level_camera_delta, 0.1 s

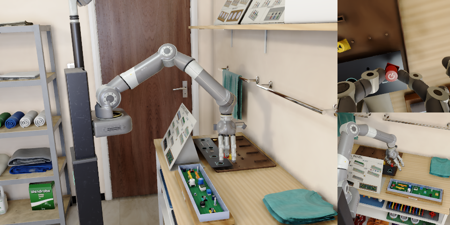R 275 647 1599, 0 100 -5, -10 -5 -99, 18, tips 0 -26 175, 30 94 176, 0 15 177, -30 97 175. Base. Camera 738, -1 26 97, 100 4 0

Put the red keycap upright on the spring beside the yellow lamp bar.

R460492456500482501486t500511496i500500500m500486494r500498501 B500500500
